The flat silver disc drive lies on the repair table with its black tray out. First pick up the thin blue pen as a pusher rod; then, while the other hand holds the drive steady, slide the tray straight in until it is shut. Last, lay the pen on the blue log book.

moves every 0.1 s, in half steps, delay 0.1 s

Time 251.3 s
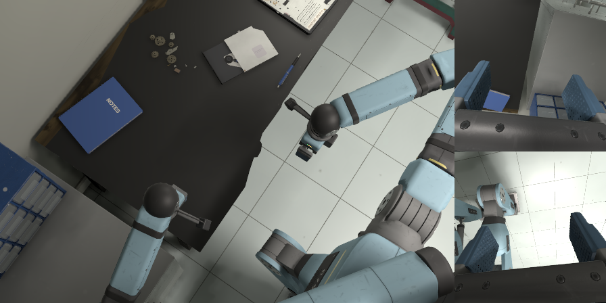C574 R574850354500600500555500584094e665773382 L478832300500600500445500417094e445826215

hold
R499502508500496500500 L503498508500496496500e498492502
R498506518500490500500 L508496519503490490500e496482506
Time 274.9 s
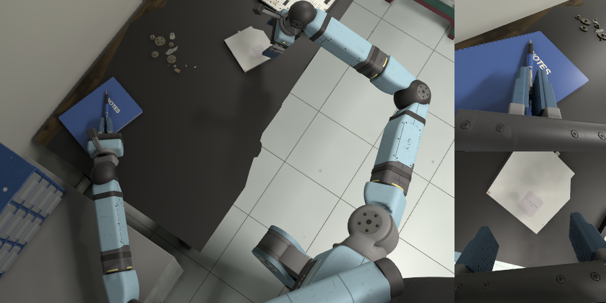C574 R549870440463593506516500599094e649856390 L427884378492526596600500509009e454876236

hold
L500496500
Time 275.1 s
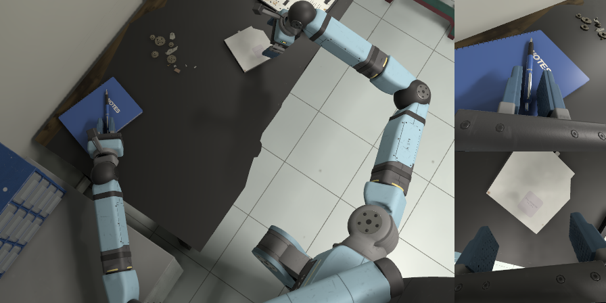C574 R549870440463593506516500599094e649857390 L427885378492527596600500509023e454876236

L500486498
L501472494500500500540
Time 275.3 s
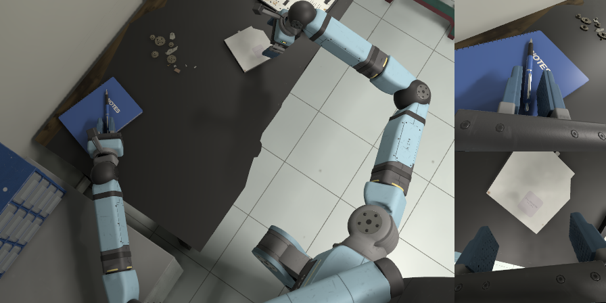C574 R549870440463593506516500599094e649856390 L427884378492527596600500509023e454875236

L502452480500500500540
L507436468500500500540e482512472
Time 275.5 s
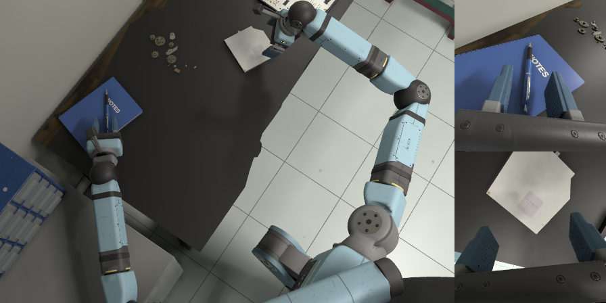C574 R549870440463593506516500599094e649857390 L427880377492527596600500509055e453874236

L506432458500500500531e502554476
L502438454e511564483
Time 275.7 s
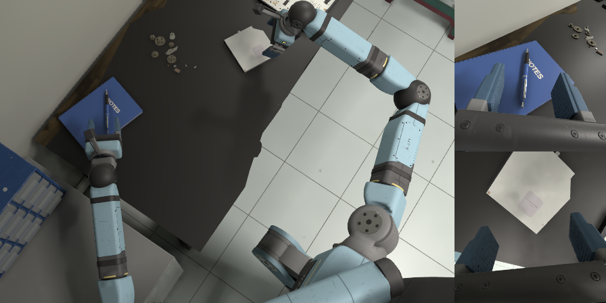C574 R549870440463593506516500599094e649857390 L428872373492527596600500508066e450874232

L497454462e509542489
L500470476e506524495
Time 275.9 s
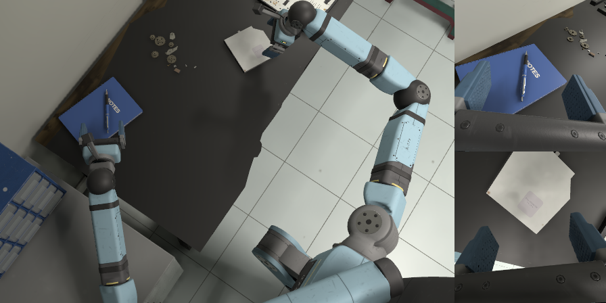C574 R549870440463593506516500599094e649857390 L428866368492527596600500509094e451881230

L501486490
hold
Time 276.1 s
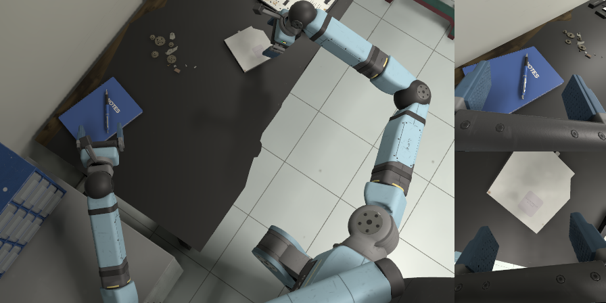C574 R550870440463593506516500599094e649857390 L428862365491527596600501509094e452884229

hold
L498510502
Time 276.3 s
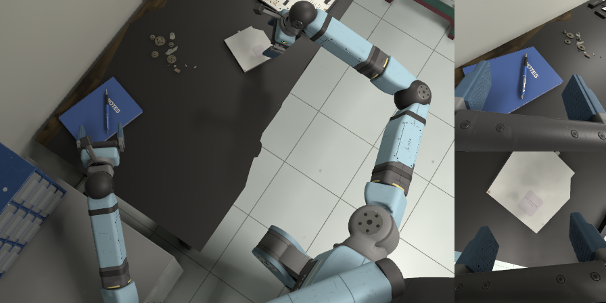C574 R550870440463593506516500599094e649857390 L428862365491527596600501509094e452884229

hold
hold
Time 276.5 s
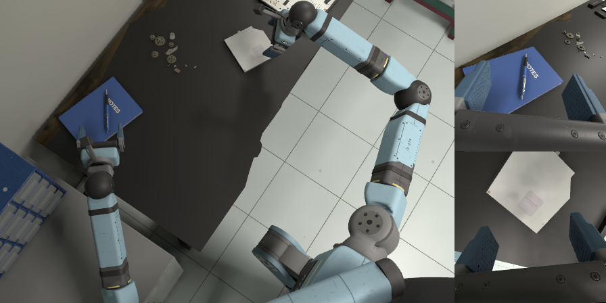C574 R550870440463593506516500599094e649857390 L428862365491527596600501509094e452884229

hold
hold
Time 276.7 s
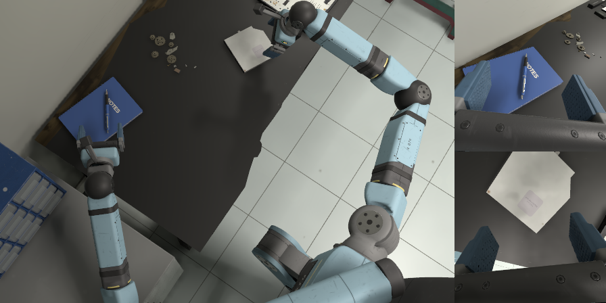C574 R550870440463593506516500599094e649857390 L428862365491527596600501509094e452884229

hold
hold
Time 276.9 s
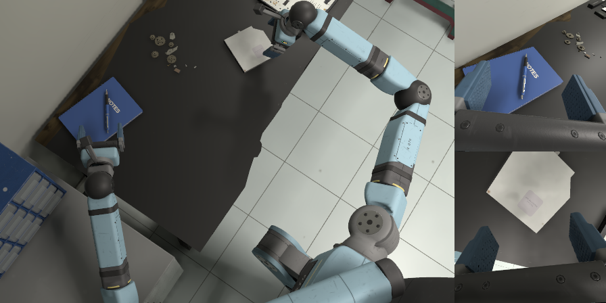C574 R550870440463593506516500599094e649857390 L428862365491527596600501509094e452884229

done
